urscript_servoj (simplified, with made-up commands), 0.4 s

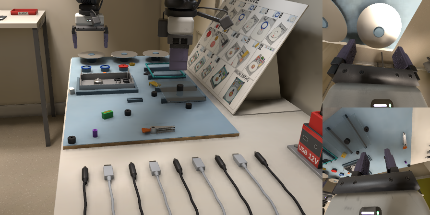R joints -10 25 -54 109 6 -82 57, 175 -108 136, 0 0 -100, 0 -100 0, 41. L joints -32 52 -70 94 -25 -39 20, -120 331 65, 0 0 -100, -97 -23 0, 94. Torso joints 672. Base. Camera 144 -859 347, 0 92 -40, 100 2 3
right: servoj([-0.1770, 0.4423, -0.9363, 1.9001, 0.1091, -1.4383, 0.9890])
right: rq_move(145)
left: servoj([-0.5553, 0.9089, -1.2207, 1.6343, -0.4320, -0.6810, 0.3554])
left: rq_move(0)
set_torso([0.672])
set_base([0.000, 0.000, 0.0000])

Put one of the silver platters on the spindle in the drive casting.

right: servoj([-0.1773, 0.4433, -0.9360, 1.9008, 0.1093, -1.4382, 0.9890])
left: servoj([-0.5447, 0.8944, -1.2216, 1.6072, -0.4249, -0.6679, 0.3496])
set_base([0.000, 0.000, 0.0001])
